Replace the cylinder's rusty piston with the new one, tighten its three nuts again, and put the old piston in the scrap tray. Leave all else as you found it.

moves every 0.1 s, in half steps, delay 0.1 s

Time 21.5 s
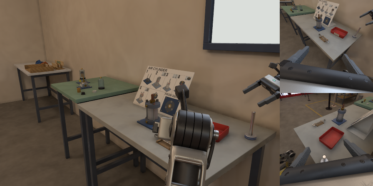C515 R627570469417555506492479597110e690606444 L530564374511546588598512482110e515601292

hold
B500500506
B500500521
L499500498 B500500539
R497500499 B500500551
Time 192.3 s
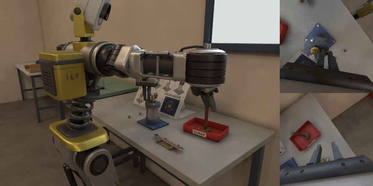C515 R574572442539591511527500404033e541519365 L512586518500600500413500549012e455528563

L500500500500620500500
L500500500500612500500
L500500500500596500500
L500500500500566500510
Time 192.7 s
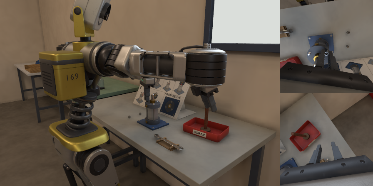C515 R574572442539591511527500404033e541519365 L512586518500600500479500598012e456526563

L500500500500530500508
hold
hold
L500500500500500500500
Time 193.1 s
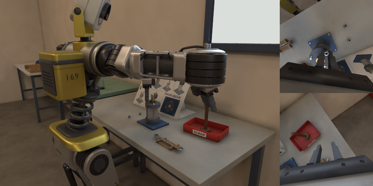C515 R574572442539591511527500404033e541519365 L512586518500600500501500600013e456526563

hold
L500496500500496500500
L500490500500488500500
L500488500500460500500
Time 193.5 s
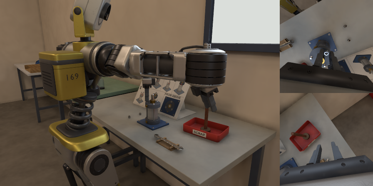C515 R574572442539591511527500404033e541519365 L512586518500600500500500600020e456526563

L500492500500418500500
L500496500500390500500e500498500
L500498500500382500500
L500500500500380500500
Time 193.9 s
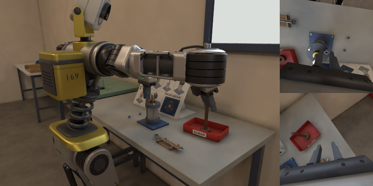C515 R574572442539591511527500404033e541518365 L512584518500600500440500580020e456525563

L500500500500380500500
L500500500500380500500
L500500500500380500500
L500500500500380500500
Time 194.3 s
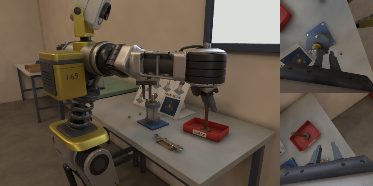C515 R574572442539591511527500404033e541518365 L512584518500600500400500503020e455526563

L500500500500380500500
L500500500500380500500
L500500500500380500500
L500500500500380500500
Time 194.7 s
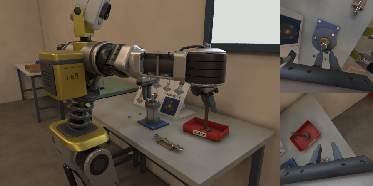C515 R574572442539591511527500404033e541518365 L512584518500600500436500423020e455528563

L500500500500380500500e500500500
L500500500500382500500
L500500500500382500500
L500502500500380500500
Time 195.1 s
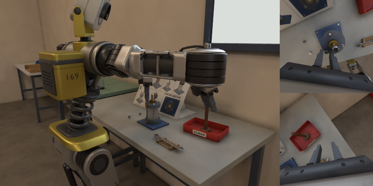C515 R574572442539591511527500404033e541518365 L512584518500600500519500402020e455529563

L500500500501380502500
L500500500501380502500
L500500500500380500500
L500500500500380500500
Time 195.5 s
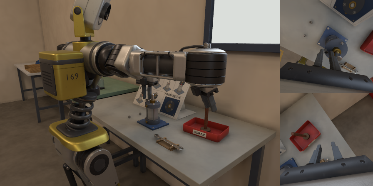C515 R574572442539591511527500404033e541518365 L512584518500600500583500444020e455531562

L500500500500380500500
L500502500500392500500
L500506500500416500500
L500510500500446500500
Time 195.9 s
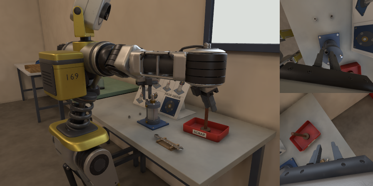C515 R574572442539591511527500404033e541518365 L512584518500600500594500534020e455534562

L500510500500476500500
L500508500
hold
hold
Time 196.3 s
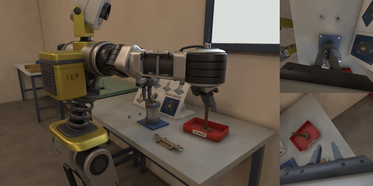C515 R574572442539591511527500404033e541518365 L512586518500600500587500550020e455535562

hold
L500500500500500500480
hold
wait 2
L502500499500528500500
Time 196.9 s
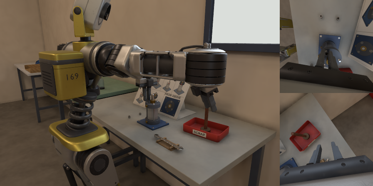C515 R574572442539591511527500404033e541518365 L512586518500600500587500550012e454535562

L502498499500576500500
L501498497500608500500
L501498497500618500500
L499498498500620500500
